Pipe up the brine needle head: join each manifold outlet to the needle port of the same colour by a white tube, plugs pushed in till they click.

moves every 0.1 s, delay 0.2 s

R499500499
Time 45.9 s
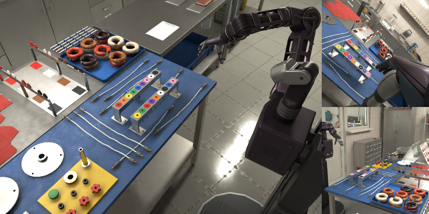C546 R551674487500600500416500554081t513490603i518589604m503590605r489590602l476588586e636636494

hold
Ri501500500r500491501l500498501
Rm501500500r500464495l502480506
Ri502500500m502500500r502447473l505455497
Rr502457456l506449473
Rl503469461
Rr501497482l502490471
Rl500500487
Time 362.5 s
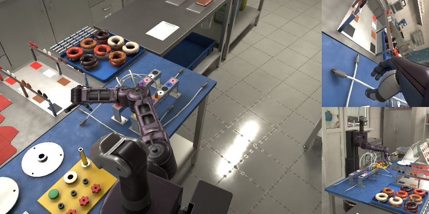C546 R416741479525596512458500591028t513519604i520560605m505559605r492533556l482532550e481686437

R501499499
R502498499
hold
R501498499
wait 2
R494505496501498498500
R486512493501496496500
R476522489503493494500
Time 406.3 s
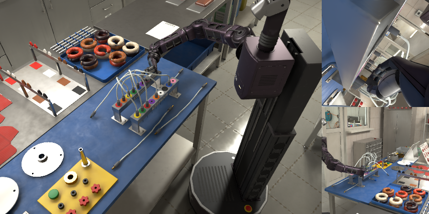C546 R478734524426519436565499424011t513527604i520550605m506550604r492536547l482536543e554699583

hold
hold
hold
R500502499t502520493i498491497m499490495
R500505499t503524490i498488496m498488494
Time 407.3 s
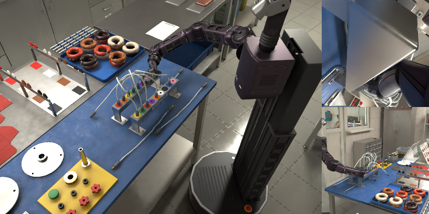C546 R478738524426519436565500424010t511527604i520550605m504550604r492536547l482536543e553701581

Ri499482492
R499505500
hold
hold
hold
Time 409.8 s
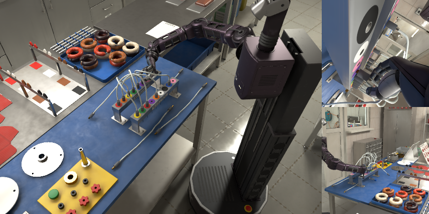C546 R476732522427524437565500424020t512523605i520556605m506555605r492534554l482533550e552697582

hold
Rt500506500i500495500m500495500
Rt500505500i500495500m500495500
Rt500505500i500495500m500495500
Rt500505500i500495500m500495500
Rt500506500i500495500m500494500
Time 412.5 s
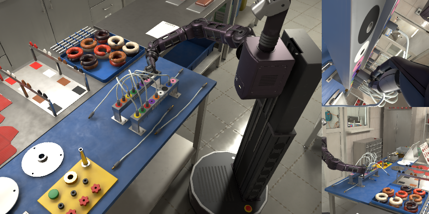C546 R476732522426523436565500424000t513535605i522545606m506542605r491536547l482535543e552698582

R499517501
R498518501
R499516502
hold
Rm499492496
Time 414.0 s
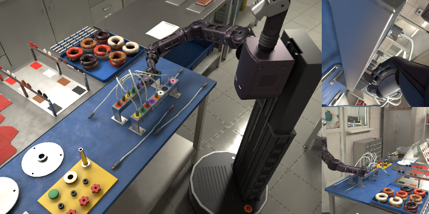C546 R476736524427524437565499424019t513524604i520557606m506555605r492534552l482534547e552700581

R502493497r500500501l500500501
hold
R502498501l500500501
R504497502l500500501
R508495505
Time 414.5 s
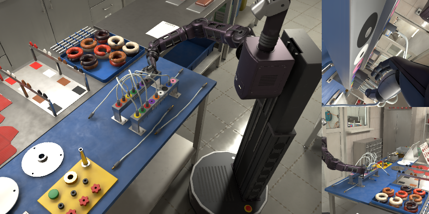C546 R476732523426524437565500424029t513519604i520560606m505559605r492534555l482533548e553698583

R511491509500502500500l501500501
R514486514500504499500
R515480519500510499500
R514475524500516499500
R512471529500524498500
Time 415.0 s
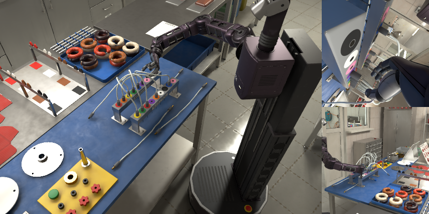C546 R481728528424525439563499422029t513519604i520560606m505559605r492534555l482533550e558695586

R509468531500530498500
R506466532499533498500
R504465532499534498500
R503465533498535498500
R503465533498536498500
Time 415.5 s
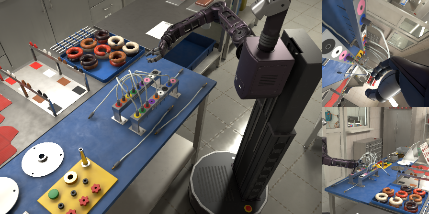C546 R484714544406527477523497403029t513519604i520560606m505559605r492534555l482533550e577682596

R503465534498537497500
R503465534498536497500
R501464535497536498500
R500465534497535499500
R499468530498532500500
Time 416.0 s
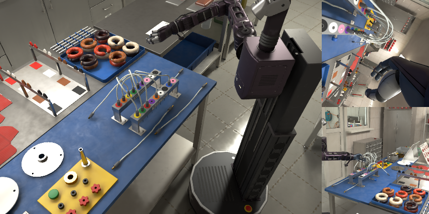C546 R486698562411531532465495407029t513519604i520560606m505559605r492534555l482533550e591674598

R500473525498527500500
R500481517499519500500
R500488511499513500500
R500494505
hold
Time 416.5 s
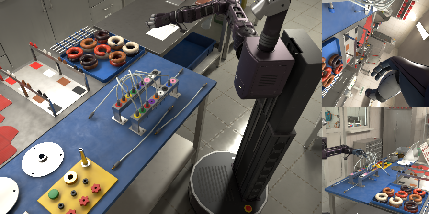C546 R487685575432534565429492430029t513519604i520560606m505559605r492534555l482533550e590674598

hold
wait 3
R499500498
R498500498
hold
hold
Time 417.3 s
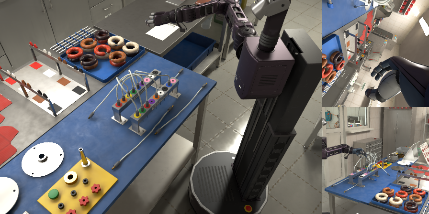C546 R487684577435534568426492433029t513519604i520560606m505559605r492534555l482533550e588674598

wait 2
B501503499
B503507497
R500499498 B506513495
B509518493
B512523491
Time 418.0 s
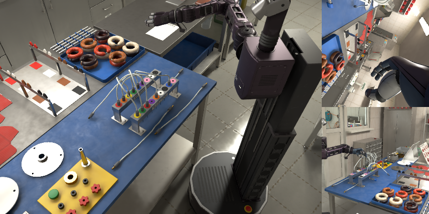C546 R486684576435534568426492433029t513519604i520560606m505559605r492534555l482533550e588674597

B514528489
B516533487
B518538485
B521543483
B523546482
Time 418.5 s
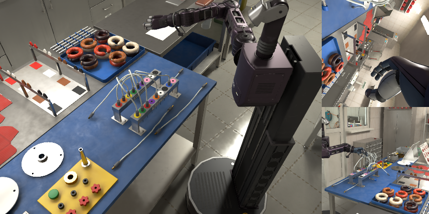C546 R484684567437534570424492436029t513519604i520560606m505559605r492534555l482533550e586674585

B525549480
B527553479
B529557477
B530560476
B531562475
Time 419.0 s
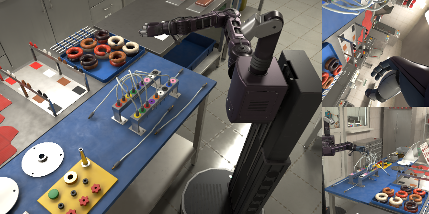C546 R480684551442534574420492441029t513519604i520560606m505559605r492534555l482533550e583674561

B533565474
B534567474
B535569473
B535570472
B535569472
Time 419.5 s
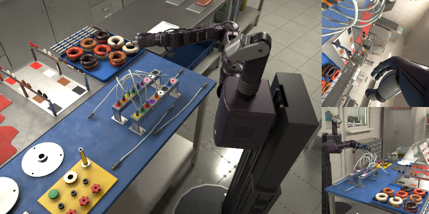C546 R472684530449534579415492449029t513519604i520560606m505559605r492534555l482533550e576674531

B535569472
B536570472
B536570472
B535568473
B534567474
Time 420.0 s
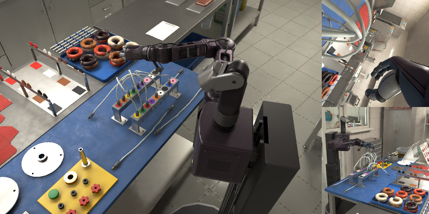C546 R462684507457534584410492457029t513519604i520560606m505559605r492534555l482533550e565674498

B533566474
B531563475
B530560476
B529557477
B528555478
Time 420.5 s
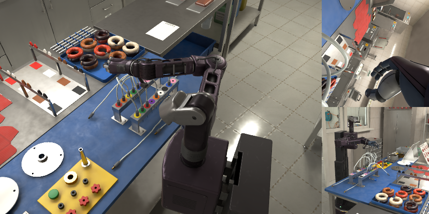C546 R449684486465534587406492466029t513519604i520560606m505559605r492534555l482533550e551674467

B526551480
B523547482
B521543483
B519538484
B517534486
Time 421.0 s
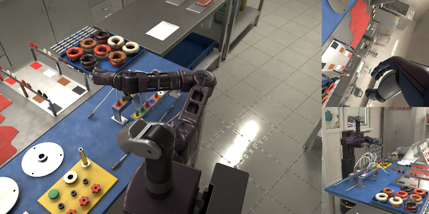C546 R437684470472534590404492473029t513519604i520560606m505559605r492534555l482533550e538674444

B515530488
B512525491
B509519493
B506514495
B504508496
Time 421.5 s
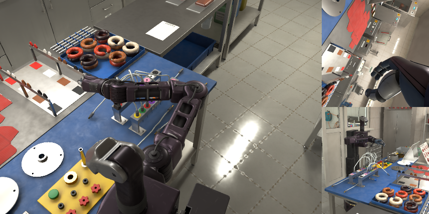C546 R430684461476534591403492478029t513519604i520560606m505559605r492534555l482533550e529674430

hold
hold
hold
hold
hold
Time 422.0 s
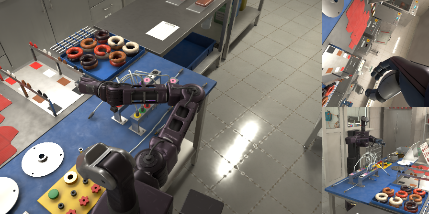C546 R428684460477534591403492479029t513519604i520560606m505559605r492534555l482533550e527674427

hold
hold
hold
R499503499498502499500
R498507499494504499500
R495513499488507498500
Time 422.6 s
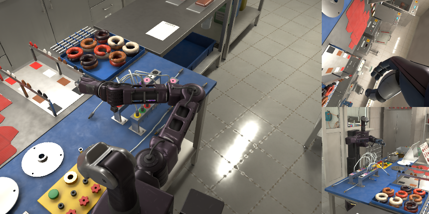C546 R428684459477534591403492479029t513519604i520560606m505559605r492534555l482533550e527674427

R494520500483510498500
R491528500477514499500
R491533501473518500500
R491536504471520502500
R492537508473522503500
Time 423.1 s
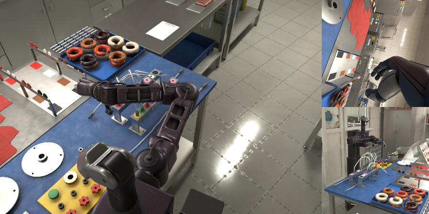C546 R427692460490553584401491493029t513519604i520560606m505559605r492534555l482533550e520675430

R493539515478524505500
R493541521483527506500
R494543528487530507500
R495544533490532507500
R495544535492533508500
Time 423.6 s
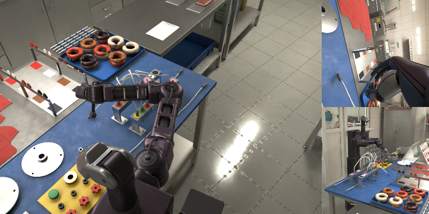C546 R424712464512583555407490535029t513519604i520560606m505559605r492534555l482533550e508678433

R496545536493534508500e463515501
R497540533495531508500
R498532527497525507500
R499523519499518506500
R499514512500511504500
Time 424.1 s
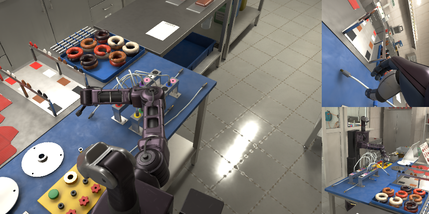C546 R422733480524592531440489579029t513519604i520560606m505559605r492534555l482533550e492685434

R500506505500506502500
hold
hold
hold
hold
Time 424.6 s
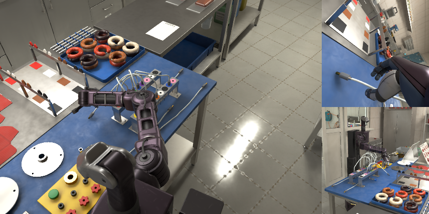C546 R422741486524594525456488589029t513519604i520560606m505559605r492534555l482533550e485689433

hold
R501498499
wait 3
R495505497501497498500
R489513496503494495500
R480524494505491491500
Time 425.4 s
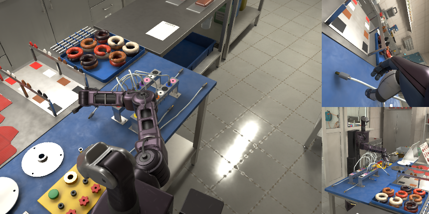C546 R422740486524594525456488589029t513519604i520560606m505559605r492534555l482533550e486688433

R475530493507489490500
R478534494506491492500
R486533497504494495500
R496528502
R502521504501499499500
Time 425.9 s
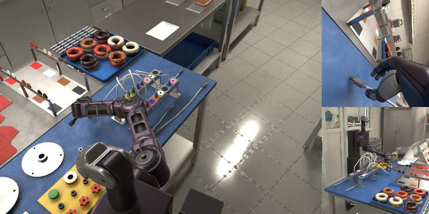C546 R413753484532588536443488581029t513519604i520560606m505559605r492534555l482533550e476694430

R504513504
R504508502
R502504501
hold
hold
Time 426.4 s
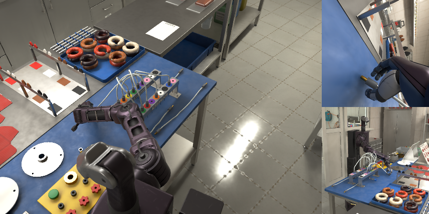C546 R413762486533587538441488580029t513519604i520560606m505559605r492534555l482533550e471700428

Rt500505500i500494500m500495500
hold
Ri500494500m500495500
Rt500504500i500494500m500495500
Rt500504500i500494500m500495500
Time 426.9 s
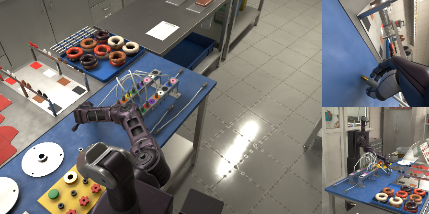C546 R413762486533587538441488580020t513523604i520555606m505555605r492534555l482533550e471700427

Ri500494500m500495500
Rt500499500i500498499m500495500
Rm500494500
Rt501508498i499495498m500498498
Rt502519495i498491498m500496497r500500498l500500498
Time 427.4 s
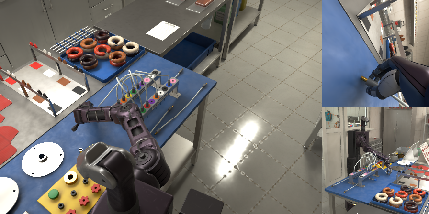C546 R413762486533587538441487580013t513523605i520550606m505549606r492534555l482533550e471700427

Rt502527490i498487496m499492495
Rt503526489i497485494m499490494r500500497
Rt503525490i497484493m499488494l501500498
Rr500500498
Rr500500498l500500498
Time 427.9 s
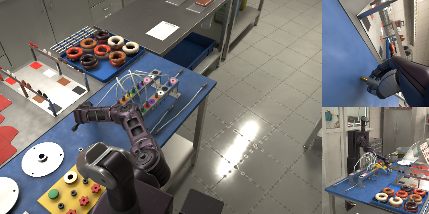C546 R413762486532587538441487580009t512527604i520549606m505548605r492534553l482533548e471700427

Ri496485494r500500498l500500498
hold
Rm500489495r500500498l500501498
R501499499t504518494i498488496m501493497r500500498
Rt503514496i499491497m500495498l500500499
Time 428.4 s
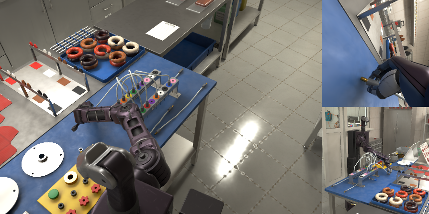C546 R413762486532587538441487580009t511527604i519548606m504548605r492534550l482533545e471700427

Rt501505499i500497499m500498499r500500501l500499501
Rt499499500i500501500m499501500
Rt500498500i499503500m499503500
Rt500496499i500505499m499505499
Rt500495499i500508499m500507499r500500502l500500501
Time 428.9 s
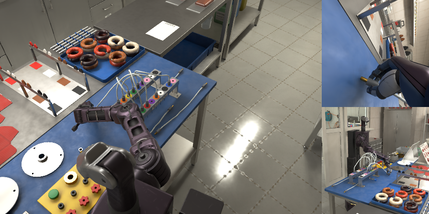C546 R413762486532587537441487580013t512524605i520550606m505550606r492534550l482533545e471700427

Rt501498500i500506500m501505500l501499502
Ri500503500l500500504
Rr500500502l500500503
Rt500501500l500500502
R500498498t500501500r500500502l500500502
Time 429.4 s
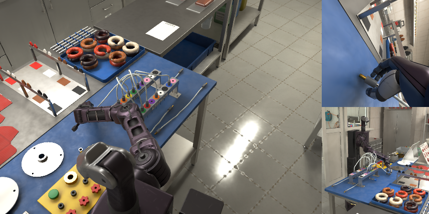C546 R413762486533587538441488580023t512521604i519557606m505556605r492534552l482533548e471700427

Rr500500502
R500497498
Rr500500501
hold
hold
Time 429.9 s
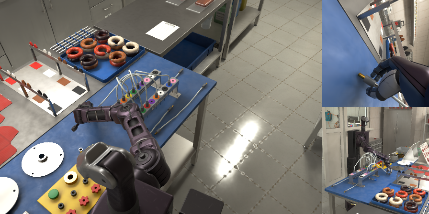C546 R413761486533587538441488580022t512522604i520557605m505556605r492534555l482533550e472700428

Rt500505500i500495500m500495500
hold
Rt500505500i500495500m500495500
Rt500504500i500494500m500495500
Rt500504500i500494500m500495500
Rt500499500i500499500m500495500
